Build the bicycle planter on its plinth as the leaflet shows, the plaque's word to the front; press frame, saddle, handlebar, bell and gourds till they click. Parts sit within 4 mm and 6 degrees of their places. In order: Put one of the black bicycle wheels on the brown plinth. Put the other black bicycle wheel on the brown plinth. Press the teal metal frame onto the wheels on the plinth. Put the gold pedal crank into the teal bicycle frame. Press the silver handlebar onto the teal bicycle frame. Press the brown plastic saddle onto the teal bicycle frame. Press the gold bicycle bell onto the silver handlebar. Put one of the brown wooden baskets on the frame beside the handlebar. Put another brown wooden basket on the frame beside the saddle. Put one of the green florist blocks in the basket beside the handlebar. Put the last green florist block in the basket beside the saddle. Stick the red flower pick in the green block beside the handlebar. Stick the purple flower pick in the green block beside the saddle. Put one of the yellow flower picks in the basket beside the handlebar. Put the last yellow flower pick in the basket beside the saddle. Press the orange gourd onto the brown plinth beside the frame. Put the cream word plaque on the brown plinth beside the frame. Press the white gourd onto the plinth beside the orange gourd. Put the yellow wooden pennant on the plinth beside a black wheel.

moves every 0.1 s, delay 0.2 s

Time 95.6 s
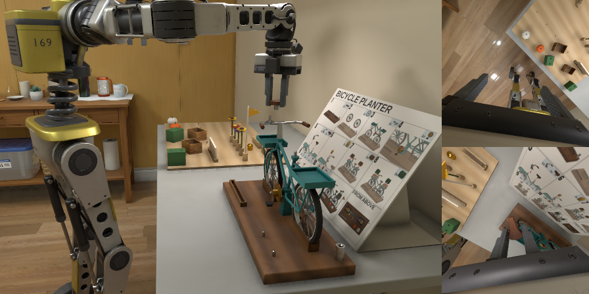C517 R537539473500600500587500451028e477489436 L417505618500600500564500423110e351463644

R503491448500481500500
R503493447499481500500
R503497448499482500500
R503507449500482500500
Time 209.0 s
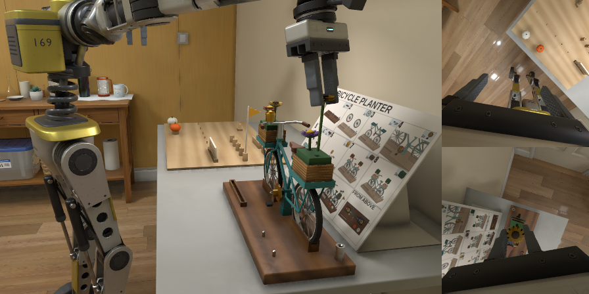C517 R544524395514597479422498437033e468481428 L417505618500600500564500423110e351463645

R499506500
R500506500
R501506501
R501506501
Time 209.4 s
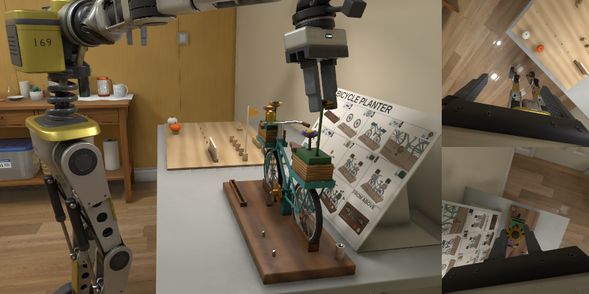C517 R543526394514597480422499437033e467480428 L417505618500600500564500423110e351463645

R500506500
R500506500
R500505501
R500506501
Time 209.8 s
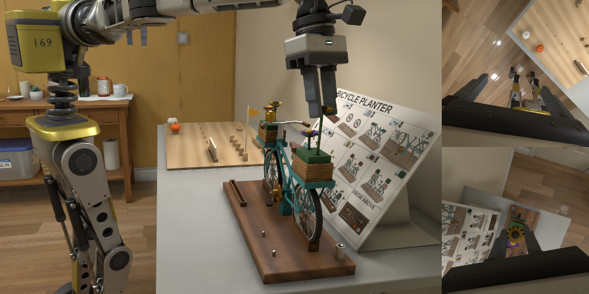C517 R544529395514597480422498437033e467481428 L417505618500600500564500423110e351463645

R500506500
R500506500
R500506500
R500506500
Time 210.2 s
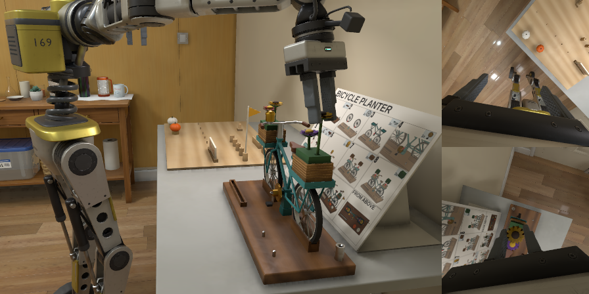C517 R544531395514597480422498437033e467481428 L417505618500600500564500423110e351463645

R500506501
R500506501
R500506501
R499506501
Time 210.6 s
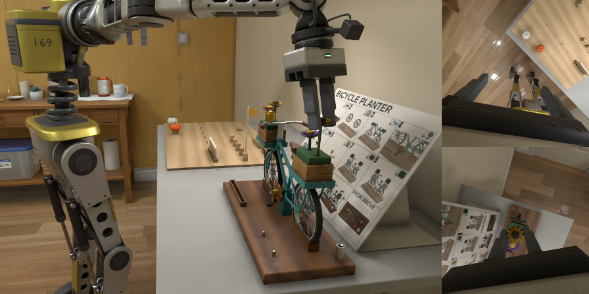C517 R544534394514597479422498437033e467481428 L417505618500600500564500423110e351463645

R500506501
R500506500
R500504501
R500502501
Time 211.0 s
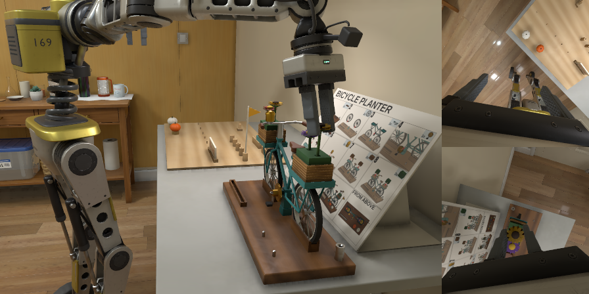C517 R544536395515597479422498437033e467481428 L417505618500600500564500423110e351463645

hold
R500502500
hold
R500500500500500500500
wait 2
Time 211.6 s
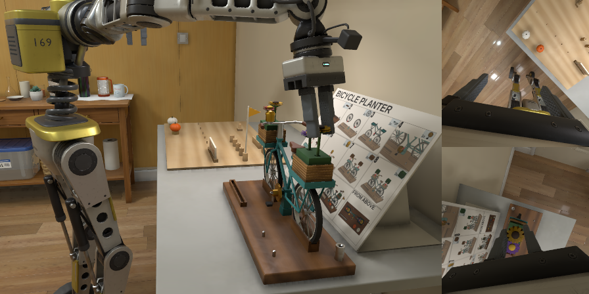C517 R544537395515597480422499437033e467481428 L417505618500600500564500423110e351463645

hold
R500500500500500500524
hold
hold
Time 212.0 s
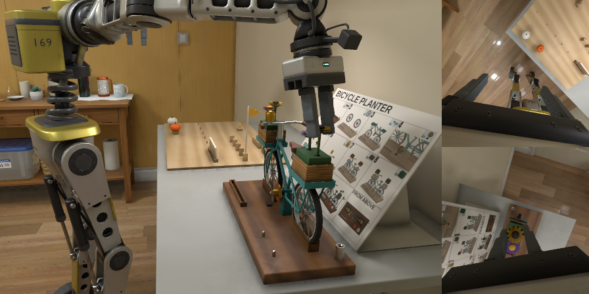C517 R544537395515597479422498437033e467481428 L417505618500600500564500423110e351463645

hold
R500498500
R499492502
R498484503
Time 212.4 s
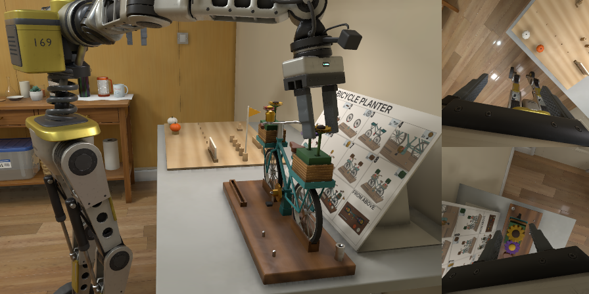C517 R544537395515597479422498437057e467481428 L417505618500600500564500423110e351463645

R496476504
R496473504
R498473503
R499479502
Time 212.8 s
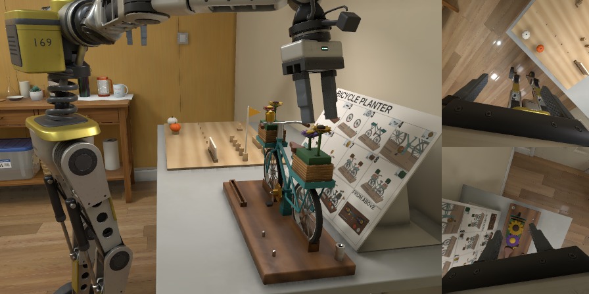C517 R543529396515597479422499437057e465480427 L417505618500600500564500423110e351463645

R500489501
hold
hold
R500501500
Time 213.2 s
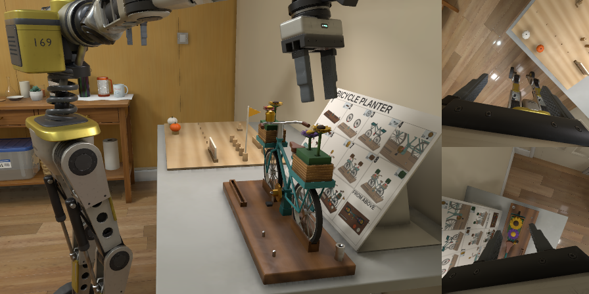C517 R542522397515597479422498437057e465478427 L417505618500600500564500423110e351463645

hold
R499500506500499500532
R495501521500495500500
R491503537500492500500
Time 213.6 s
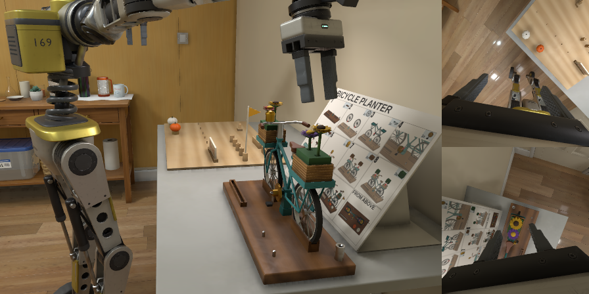C517 R542522397515597479422498437057e465478427 L417505618500600500564500423110e351463645

R487505548500490500500
R485506553501489500500
R485506555501489501500
R485506555501489500500
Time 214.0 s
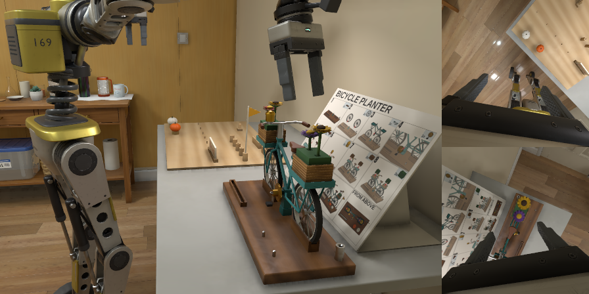C517 R538523413517597481430498428089e458475423 L417505618500600500564500423110e351463645

R485506554501489500500
R485507554501489500500
R485508554500489500500
R484511553500489500500
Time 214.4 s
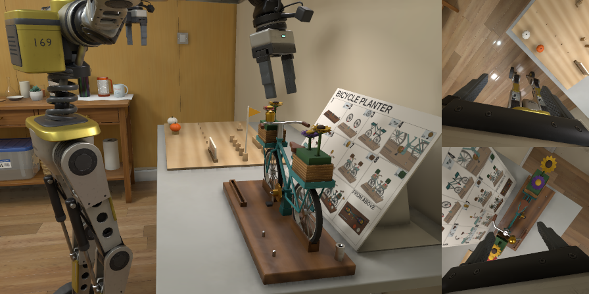C517 R532526437520597484443499418089e453473422 L417505618500600500564500423110e351463645

R484512553501489500500
R484513552501489501500
R483514551501489501500
R482515551501489500500
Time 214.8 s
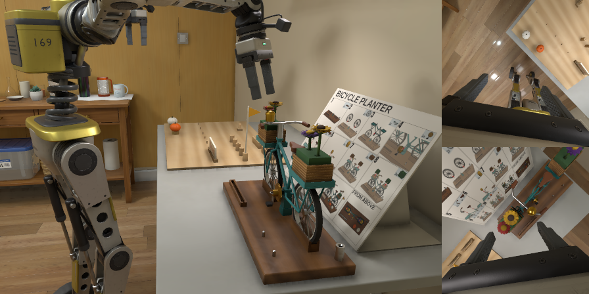C517 R526531459523597488457499410089e455473422 L417505618500600500564500423110e351463645

R481514551501489500500
R481514551500489500500
R480514551500489500500
R480514551501489500500
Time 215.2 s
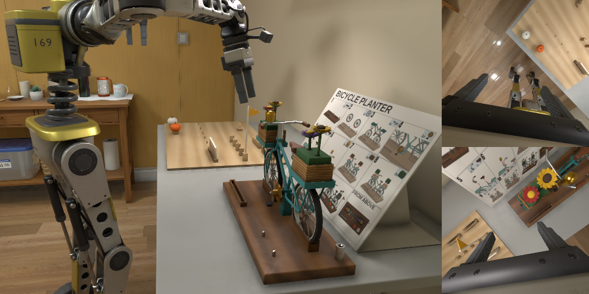C517 R518537481524597492472499404089e463477426 L417505618500600500564500423110e351463645

R479514550501489500500
R478514549501489500500
R477514549500489500500
R476514549500489500500e527530537
